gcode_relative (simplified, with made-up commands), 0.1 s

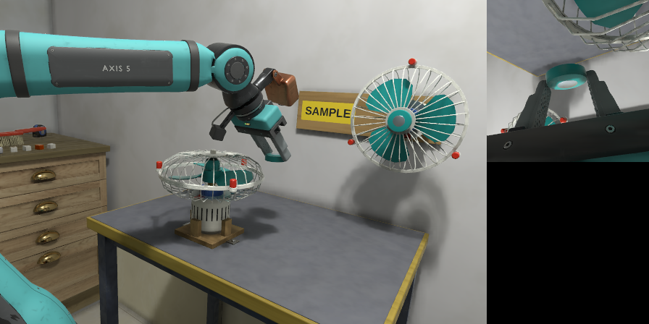R 412 -137 1065, 64 -17 -75, 25 97 -1, 46. Camera -216 -491 1185, 80 56 -20, 58 -81 6

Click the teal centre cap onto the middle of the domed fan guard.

G91 G1 X-7.9 Y21.0 Z9.5 A-0.1 B0.4 C1.9 S36.7
